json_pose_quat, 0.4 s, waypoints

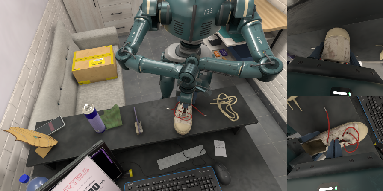R 453 7 79, 0 4 -100, 100 -10 0, 2. L 385 9 25, 44 -4 -90, 10 99 1, 65. Base. Camera 951 -30 785, -59 -19 -79, -20 98 -9
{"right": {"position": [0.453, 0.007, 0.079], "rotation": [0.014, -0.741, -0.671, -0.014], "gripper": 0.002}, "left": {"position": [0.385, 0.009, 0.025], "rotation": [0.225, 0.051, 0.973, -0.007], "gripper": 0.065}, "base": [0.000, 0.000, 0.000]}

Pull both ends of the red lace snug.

{"right": {"position": [0.453, 0.007, 0.077], "rotation": [0.013, -0.742, -0.670, -0.015], "gripper": 0.000}, "left": {"position": [0.385, 0.010, 0.024], "rotation": [0.224, 0.051, 0.973, -0.007], "gripper": 0.056}}
